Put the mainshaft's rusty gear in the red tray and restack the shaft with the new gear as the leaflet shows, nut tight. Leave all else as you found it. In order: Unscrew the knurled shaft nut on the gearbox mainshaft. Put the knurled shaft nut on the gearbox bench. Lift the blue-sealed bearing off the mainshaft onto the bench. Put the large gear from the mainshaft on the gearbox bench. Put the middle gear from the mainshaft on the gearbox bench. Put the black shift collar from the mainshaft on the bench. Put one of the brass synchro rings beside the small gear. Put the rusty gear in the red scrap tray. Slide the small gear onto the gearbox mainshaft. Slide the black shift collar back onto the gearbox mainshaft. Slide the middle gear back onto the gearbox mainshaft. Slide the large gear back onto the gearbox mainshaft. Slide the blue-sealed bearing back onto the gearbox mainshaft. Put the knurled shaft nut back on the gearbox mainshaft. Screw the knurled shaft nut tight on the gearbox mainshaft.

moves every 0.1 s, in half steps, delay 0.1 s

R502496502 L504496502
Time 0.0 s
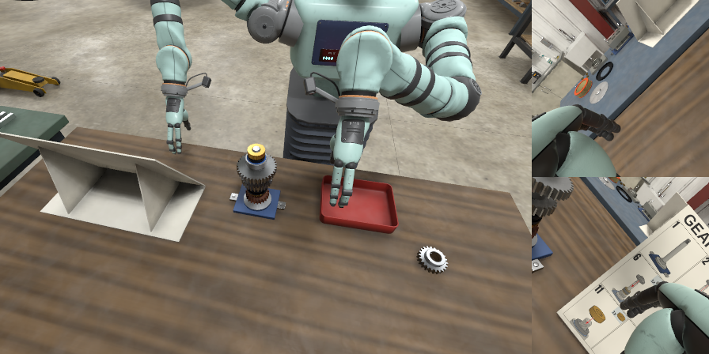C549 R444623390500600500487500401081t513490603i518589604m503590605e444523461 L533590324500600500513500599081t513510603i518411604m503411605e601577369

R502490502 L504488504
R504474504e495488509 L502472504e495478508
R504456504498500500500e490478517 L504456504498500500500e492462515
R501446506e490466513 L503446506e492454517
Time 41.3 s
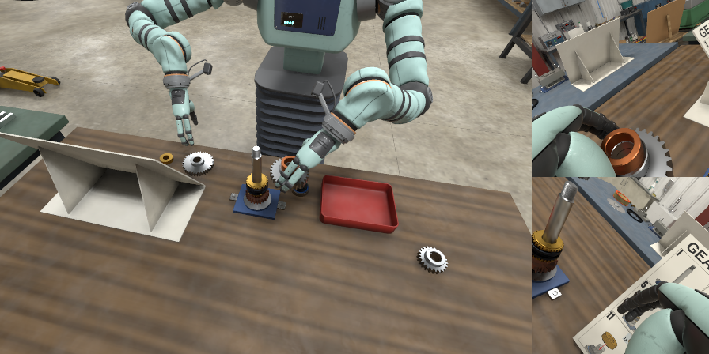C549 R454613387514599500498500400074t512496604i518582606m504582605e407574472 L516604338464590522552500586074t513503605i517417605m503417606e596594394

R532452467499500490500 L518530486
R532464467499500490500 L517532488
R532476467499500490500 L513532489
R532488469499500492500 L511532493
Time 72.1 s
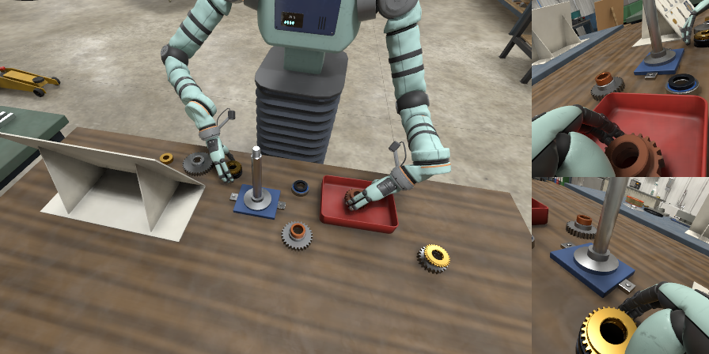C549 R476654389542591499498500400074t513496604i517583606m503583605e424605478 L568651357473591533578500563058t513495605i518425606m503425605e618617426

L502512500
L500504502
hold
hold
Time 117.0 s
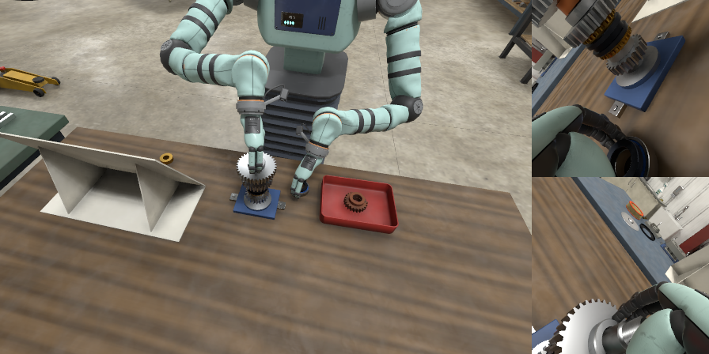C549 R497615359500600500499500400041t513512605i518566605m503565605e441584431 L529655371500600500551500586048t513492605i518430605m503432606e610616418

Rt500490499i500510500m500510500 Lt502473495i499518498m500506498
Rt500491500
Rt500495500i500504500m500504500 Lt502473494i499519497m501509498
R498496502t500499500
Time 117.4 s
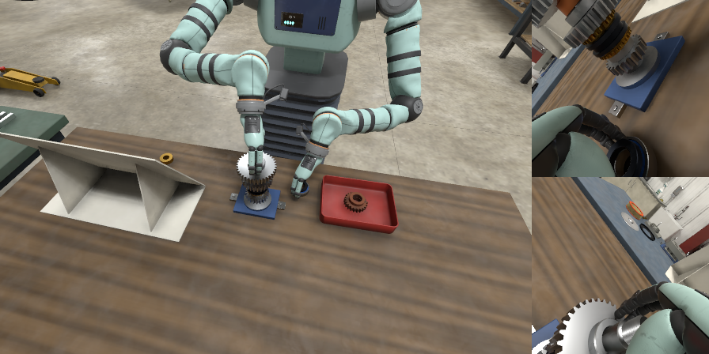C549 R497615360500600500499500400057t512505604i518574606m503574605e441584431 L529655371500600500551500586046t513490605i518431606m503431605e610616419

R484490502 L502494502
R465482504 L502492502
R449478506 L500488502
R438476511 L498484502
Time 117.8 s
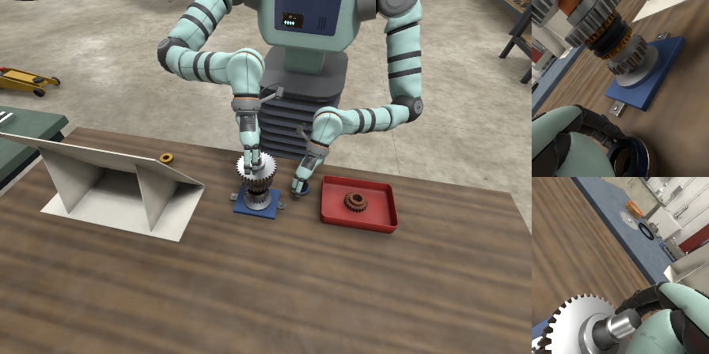C549 R492613360500600500499500400059t512504604i518575606m503575605e437583434 L529654371500600500551500586046t513490605i518431606m503431605e611616418

R436484529 L498474502
R436496549 L500462502
R440508570 L500442502
R442518582 L500424502
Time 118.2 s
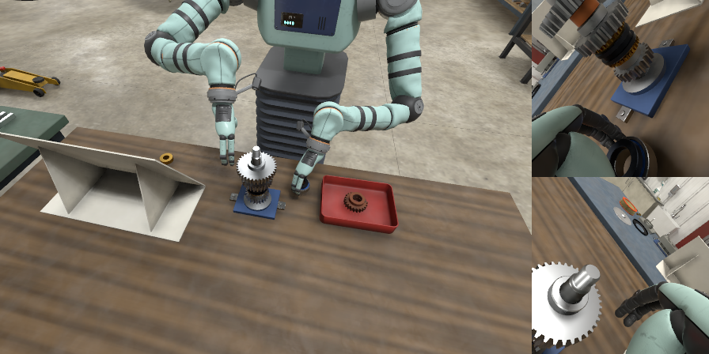C549 R478611367500600499499499400059t512504604i518575606m503575605e424582445 L529648371500600500551500586046t513490605i518431606m503431605e610615417

R438526582 L496412502e487482470
R433530577e451508591 L492402499e480478462
R426536568 L490396497
R419540557 L486396496
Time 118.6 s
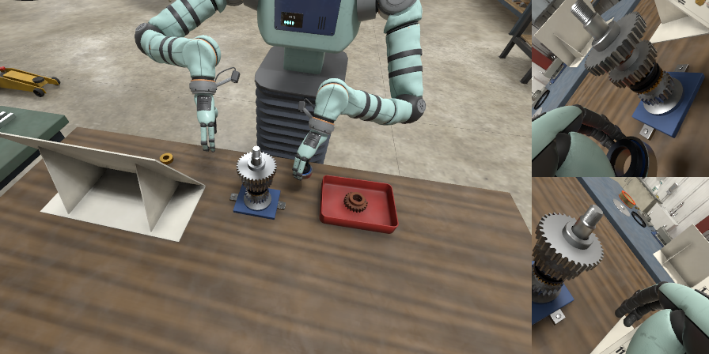C549 R464617384500600499499499400059t512504604i518575606m503575605e413584466 L528629371500600500551500586046t513490605i518431606m503431605e606611410

R416540549 L479398494
R415542543 L473402491
R411544536 L465412488
R410544530 L457424485
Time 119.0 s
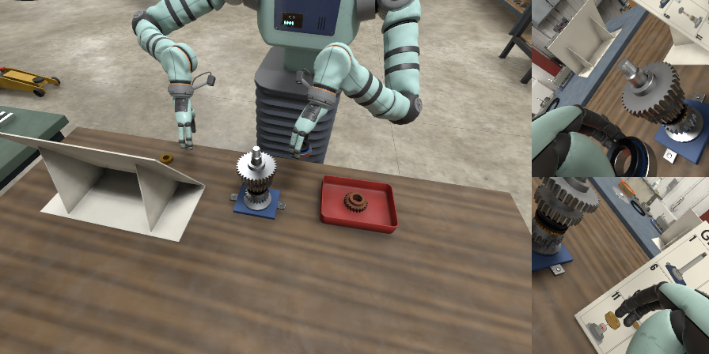C549 R444627394500600500499500400059t512504604i518575606m503575605e407580484 L523608369500600500551500586046t513490605i518431606m503431605e594603400

R411544526 L449440484
R411544524 L444454482
R417540523 L438472479
R427534520 L436486479
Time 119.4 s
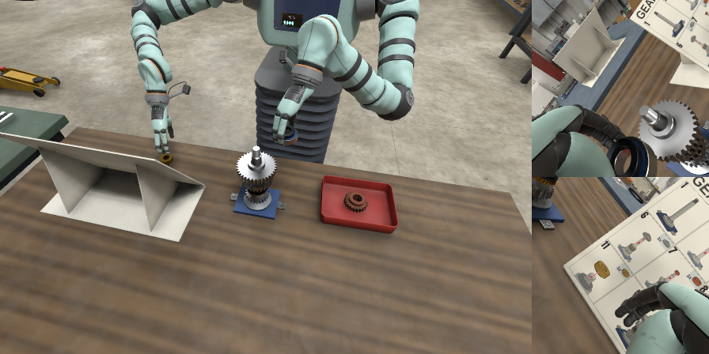C549 R424638400500600500499500400059t512504604i518575606m503575605e405576493 L510596365501600501551499586046t513490605i518431606m503431605e581594394

R448526514 L444496482
R469514509 L455500485
R485504506 L471504491t500473494
L485508494
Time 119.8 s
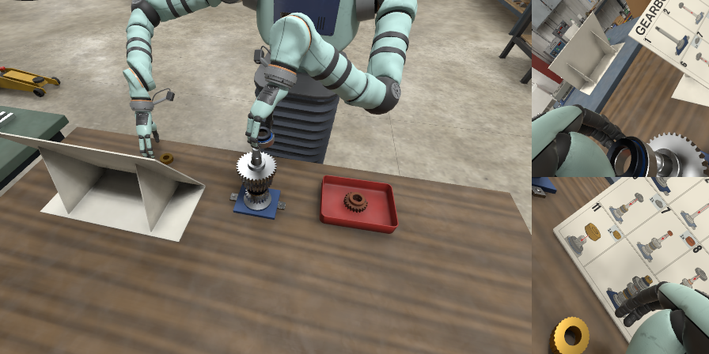C549 R413643402500600500499500400059t512504604i518575606m503575605e405575495 L498596360501600501551499586046t513490605i518431606m503431605e573589393

hold
R504496500 L502498502
hold
hold
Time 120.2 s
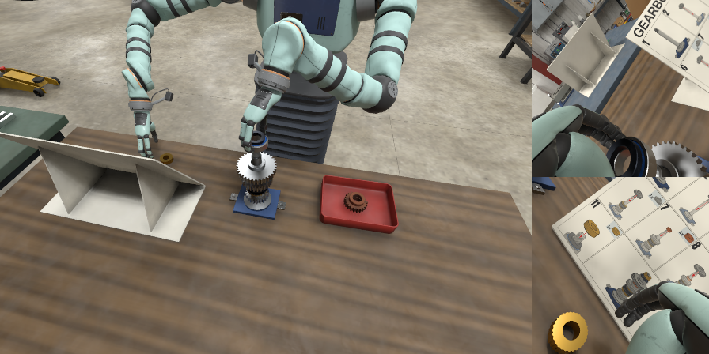C549 R413643402500600500499500400059t512504604i518575606m503575605e405575495 L497598360500600500551500586046t512490605i518431606m503431605e573590394

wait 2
R504496500 L504496500
R506496501 Lt503473494
hold
L504496502
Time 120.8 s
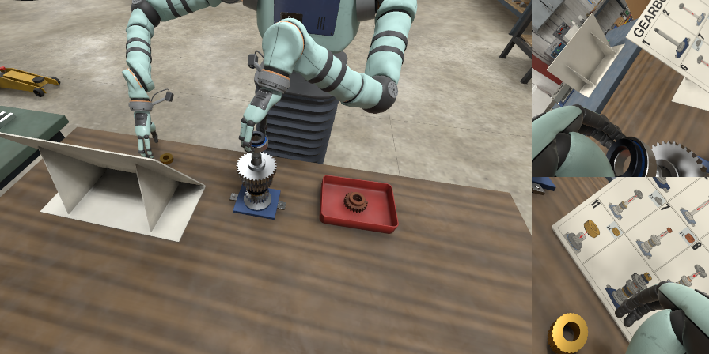C549 R414643402500600500499500400059t512504604i518575606m503575605e405575495 L497598360500600500551500586046t512490605i518431606m503431605e573590394

hold
hold
R520506502t500503500m500499500 L502508502
R536516502t501509500i499496500m500497500 L502520502
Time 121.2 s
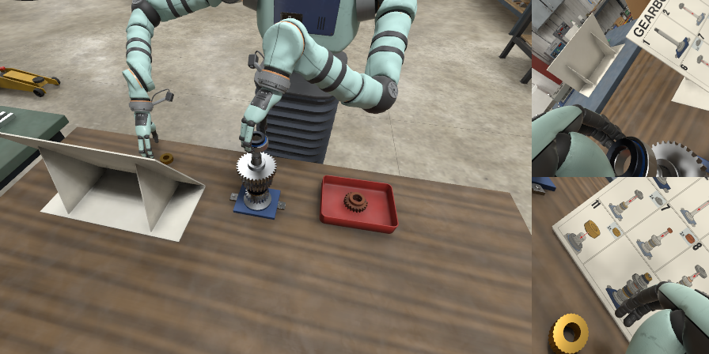C549 R414643402500600500499500400059t512504604i518575606m503575605e405575495 L497598360500600500551500586046t513490605i518431606m503431605e573590394

R536526500t500501500i500498500m500499500 L502526502
R530536501i500499500 L502530502
R520538502 L504534500
R508532503 L504534502
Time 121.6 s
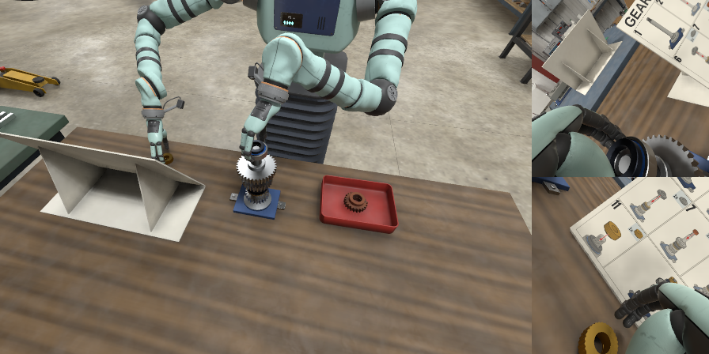C549 R421652402500600500499500400055t513506604i518573606m503573605e408584494 L497606360500600500551500586046t513490605i518431606m503431605e575594395

R504516502 L502528502
L502518502
L504508502
hold
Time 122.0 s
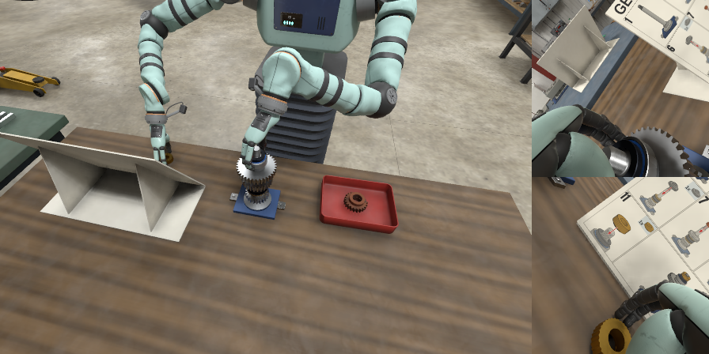C549 R421655402500600500499500400055t513505604i518573606m503573605e409585494 L497612360500600500551500586046t513490605i518431606m503431605e576596397

hold
Rt500504500i500498500m500497500 L502496502t502480497i500515498m500507499
Rt500509500i500492500m500492500 Lt500493500i500505500m500502500
Rt500513500i500489500m500488500 Lt500501500i500499500m500499500
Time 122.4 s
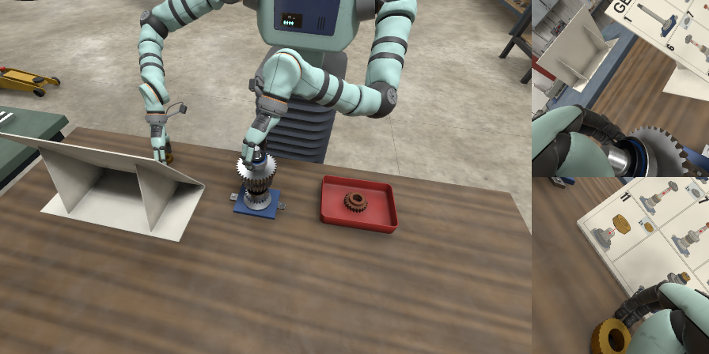C549 R421654402500600500499500400053t513507604i518572606m503572605e409585494 L497612360500600500551500586046t513490605i518431606m503431605e576596397

Rt500512500i500489500m500488500 Lt500501500i499498500m500499500
Rt500510500i500488500m500488500 Lt500501500i500498500m500498500
Rt500501500i500498500m500499500 Lt500502500i500498500m500497500
Rt501509498i499495498m500499498 Lt500506500i500495500m500494500
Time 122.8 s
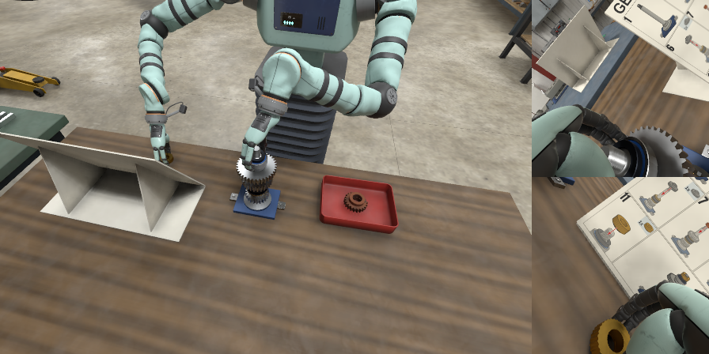C549 R421654402500600500499500400035t513514605i518561606m503562606e409585494 L497612360500600500551500586052t513493605i518428606m503428605e576596397

R502498502t501518496i499492497m501497498 Lt500510500i500490500m500490500
Rt501516496 Lt500508500i500493500m500493500
Rt501514497m501494499 Lt500504500
Rm500494499 L506496499
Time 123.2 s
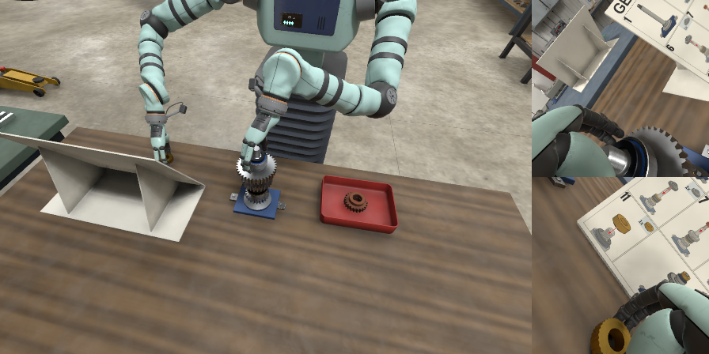C549 R421655402500600500499500400034t513516604i518562605m504563605e409585494 L496612360500600500551500586069t513502605i518420606m503420606e576596397

R502494500t501513498 L517492492
R502492500 L532486485t500499500
R504488500 L549478477502502504500
R504480502 L562474471503502506500
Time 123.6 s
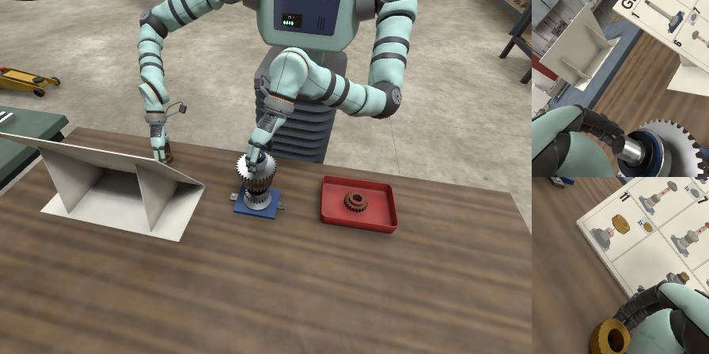C549 R421654402500600500499500400034t513516604i518562605m503562605e409585494 L503609356499600500552500585068t513501605i518420606m503420606e581596395

R504470502500498500500 L579474477509504511500
R504456500500494500500 L594474486512506517500
R504434498500488500500t501516496i500490498 L603476496516508522500
R508416497500482500500t501518496i500489498m501494498 L606478504517508524500
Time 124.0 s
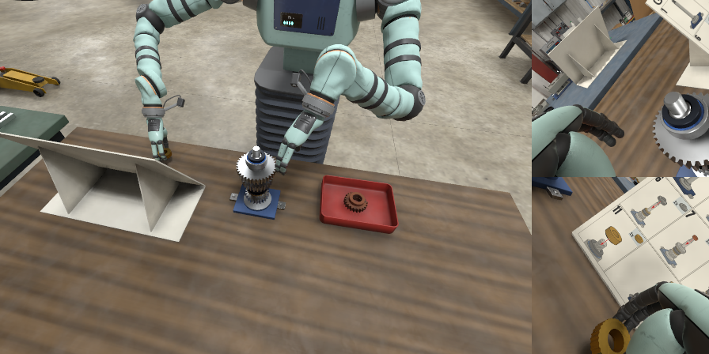C549 R422645402500600500503500400034t513516604i518562605m503562605e406578494 L521604353487599509556500583068t513501605i518420606m503420605e599598396

R517404494500476500500t501520495i500487498m501493498 L608480510517508524500
R525398489500470500500 L605482512517508524500
R536402482500466500500 L595484511516508520500e573508534
R545408477500464500500 L583486511512506515500e557504531
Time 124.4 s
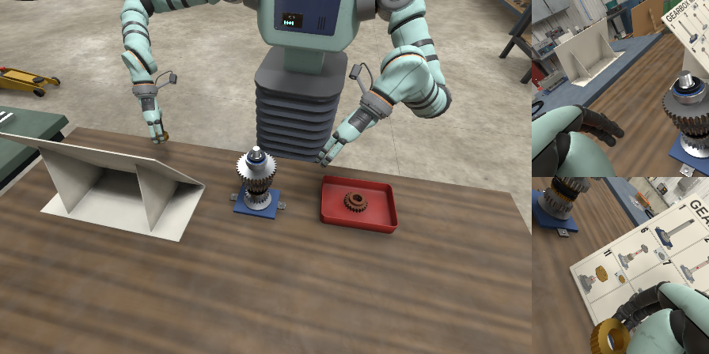C549 R427624399499600500525500403033t512516604i519562606m504563605e403565491 L543600355471593521560500580068t513501605i518420606m503420605e618600403

R551418474500464498500 L561488509509504509500e542500523
R556428470500464498500 L540492506506502505500
R560440467500462500500 L520496504
R564448465500462500500
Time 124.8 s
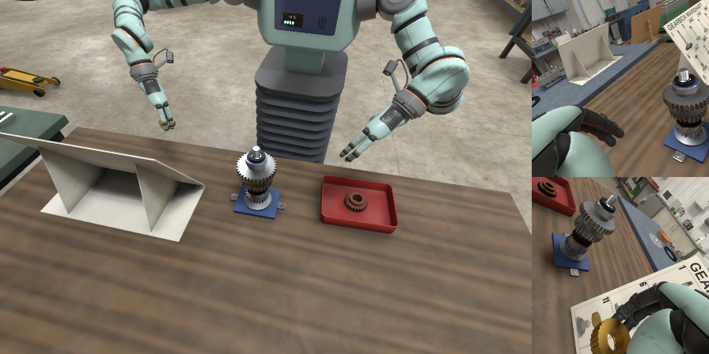C549 R439609393499600500550500414033t512516604i519562606m504563605e403563481 L552599357467591526562500579068t513501605i518420606m503420605e625600407

R569454463500464498500
R571460464500464500500t503519496
R573466462500464500500 L502496502
R577470460500466500500
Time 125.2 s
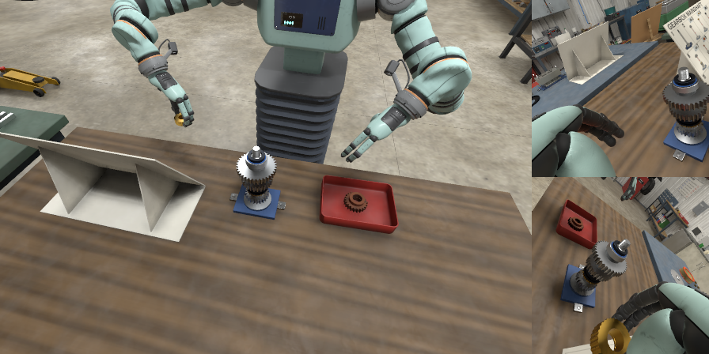C549 R454601384500600501572501431033t513516604i519562606m504562605e407565465 L552599357467591526562500579068t513501605i518420606m503420605e625600407

R579474459498466500500
R583478457498464500500
R588482454498466500500
R590486452498468500500
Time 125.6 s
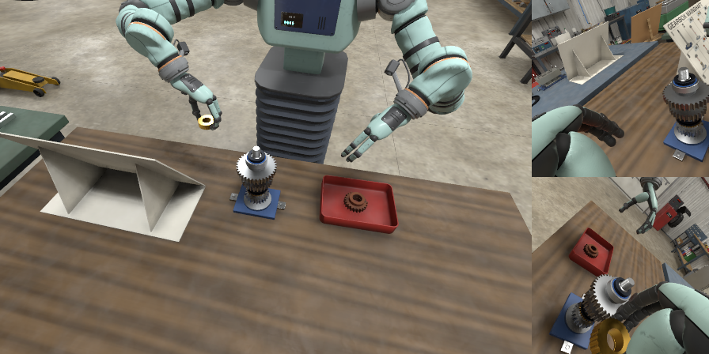C549 R472597374500600500588500453033t513516605i519562606m504562605e418566446 L552599357467591526562500579068t513501605i518420606m503420605e625600407

R590490452500470500500
R588492454500476500500
R577496460498484498500
R562500469498490500500
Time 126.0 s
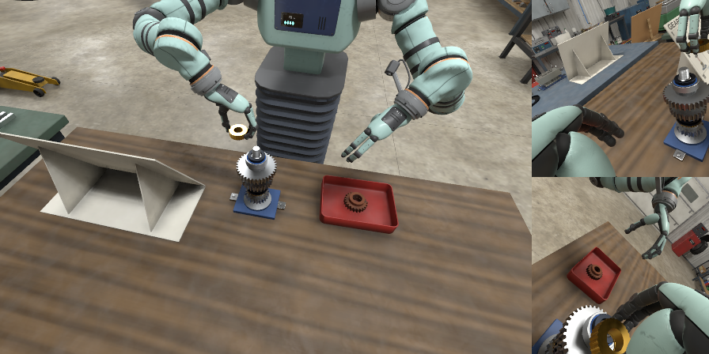C549 R491596363500600501596500471033t513516605i519562606m504562605e433566430 L553599356467591526562500579068t513501605i518420606m503420605e625600407

R540504480
R523508489
R508506497
hold
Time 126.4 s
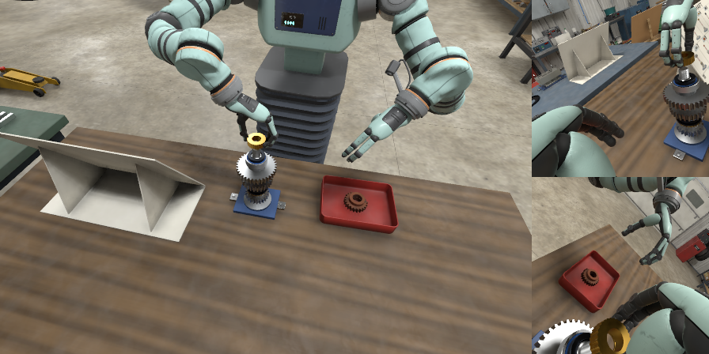C549 R498598360500600501596501473033t513516605i519562606m504562605e439566426 L553599357467591526562500579068t513501605i518420606m503420605e625600407

hold
hold
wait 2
R498496504 L498496502
R496496504 L496496504
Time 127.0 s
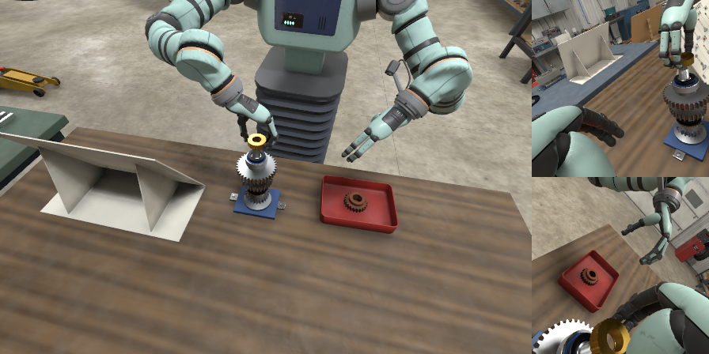C549 R497598360500600500596500472033t513516605i519562606m504562605e439567426 L553599357467591526562500579068t513501605i518420606m503420605e625600407

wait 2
L500498502
hold
R500502504
R500510502
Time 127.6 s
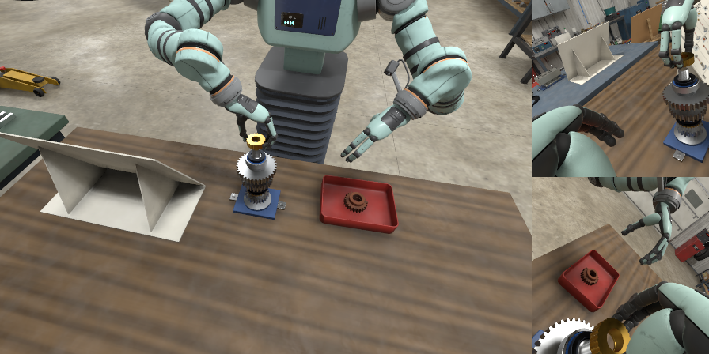C549 R497598360500600500596500472033t513516605i519562606m504562605e439567426 L552599357467591526562500579068t513501605i518420606m503420605e625600407

R500518502
R500520504
R500516504
R500512502
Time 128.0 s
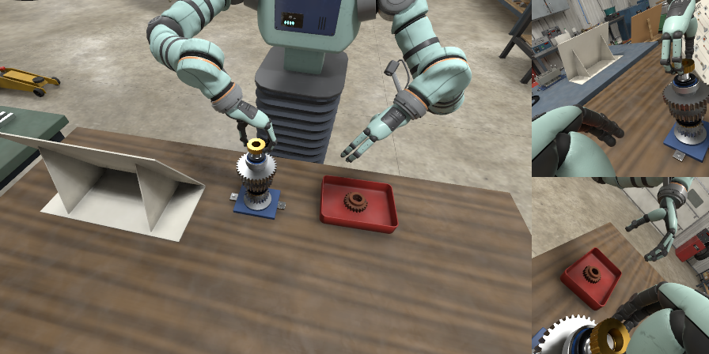C549 R497603360500600500596500472033t513516605i519562606m504562605e439570427 L552599357467591526562500579068t513501605i518420606m503420605e625600407

R500508502500522500500
R500502504500564500500
R500500504500592500500e463498524
R500500504498600500500
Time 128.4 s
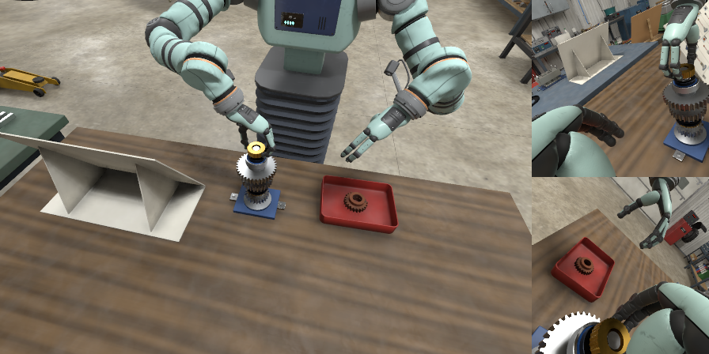C549 R497604360499600501583501444033t512516605i519561606m504562605e434570430 L552599357467591526562500579068t513501605i518420606m503420605e625600407

R500500504498600500500t504520495i498488497
R500500502500600500500
R500500502500600500500e529488477
R500498504500602500500
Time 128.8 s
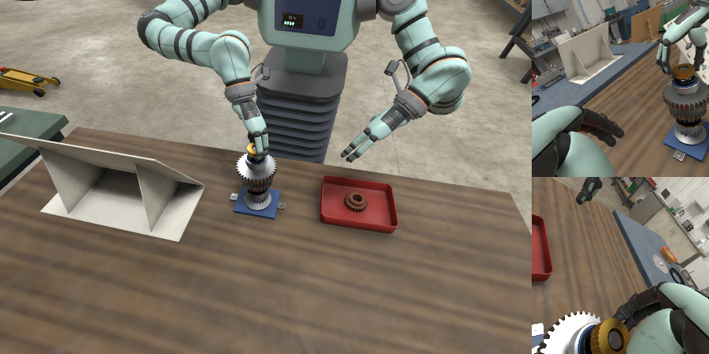C549 R497604360500600501521501402033t513516604i518562606m504562605e435566428 L552599357467591526562500579068t513501605i518420606m503420605e625600407

R500498502498580500500
R500498502498538502500
hold
hold
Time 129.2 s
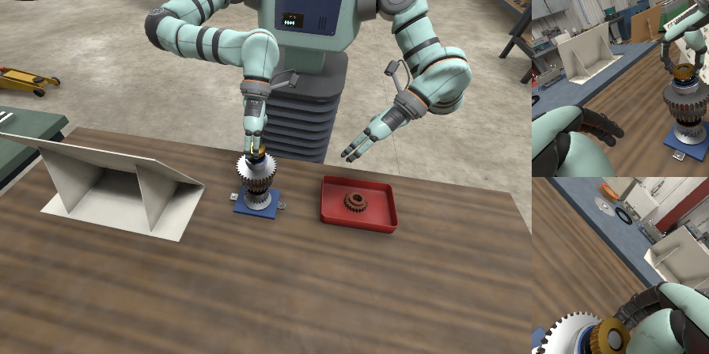C549 R497604360500600500476500403033t513517604i518562605m504562605e440564425 L552599357467591526562500579068t513501605i518420606m503420605e625600407

Rt502514497i499490498m500495499
Rt500505499i500497499m500498499
Rt500499500i500501500m500501500
Rt500499500i500501500
Rt500499500i500502500m500502500
Rt500498500i500502500m500503500
Rt500494500i500506500m500506500
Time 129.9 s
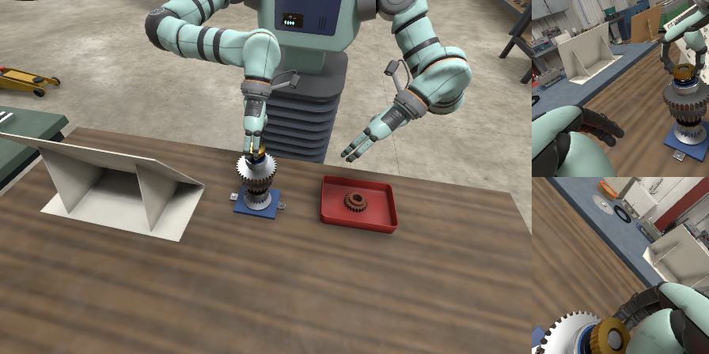C549 R497604360500600500476500403037t513514604i518564605m503564605e440564424 L552599357467591526562500579068t513501605i518420606m503420605e625600407

Rt500490500i500509500m500509500
Rt500492500
hold
hold
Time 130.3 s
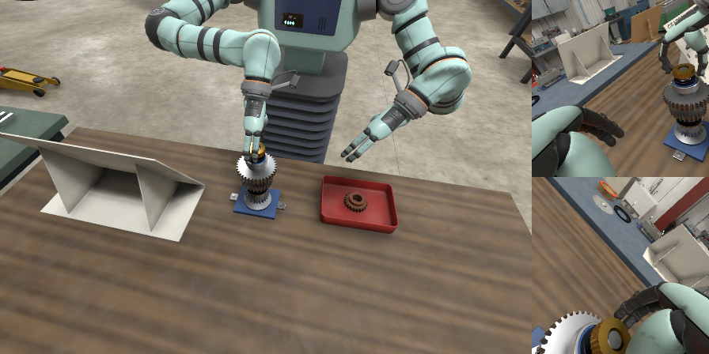C549 R497604360500600500476500403053t513506605i518572606m503572605e440564424 L552599357467591526562500579068t513501605i518420606m503420605e625600407

hold
R502498498
R515498476500492500500
R523498452500486500500
R514498445500484500500
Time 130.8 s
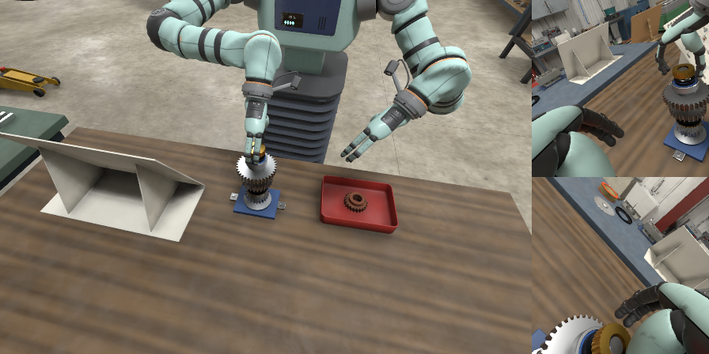C549 R498605357500600500478500402056t513505604i518574605m503574605e442564423 L552599357467591526562500579068t513501605i518420606m503420605e625600407

R497498451498482500500t499502500
R474496465498482500500t497506500
R458496483498482500500t495507500
R453498507498482500500t491505500 L496496504500500500500
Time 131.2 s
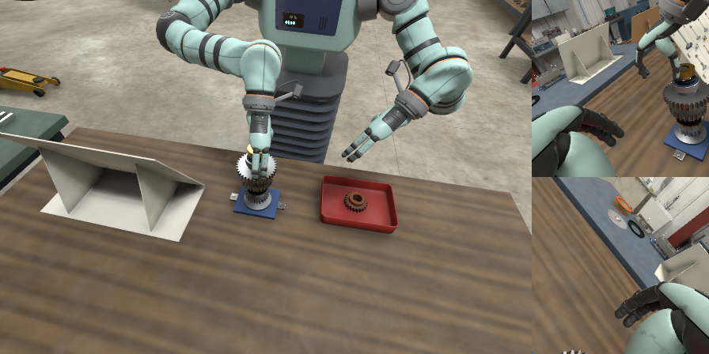C549 R499605346500600501492501400056t521505604i518574605m503574605e445565422 L553599356467591526562500579068t513501605i518420606m503420605e625600407

R458500532498480500500t489500500
R479500548500480500500t489493500
R506500555500480500500t493489500
R533498544500482500500t498488500
